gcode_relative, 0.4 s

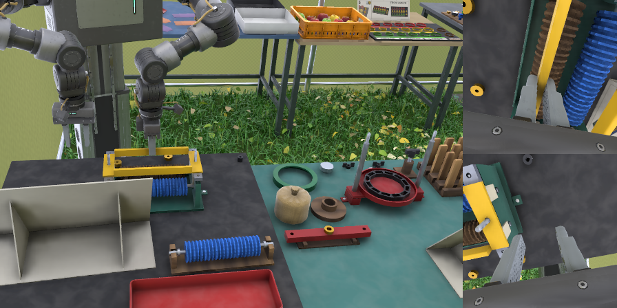R 413 -199 198, 0 0 -100, -31 -95 0, 40. L 448 15 140, 0 0 -100, 95 -30 0, 9. Base. Camera 1657 -413 957, -72 43 -54, 47 88 7

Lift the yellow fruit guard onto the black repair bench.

T2 G91 G1 X0.2 Y-0.1 Z12.5 A0.0 B0.0 C0.0 S0.0
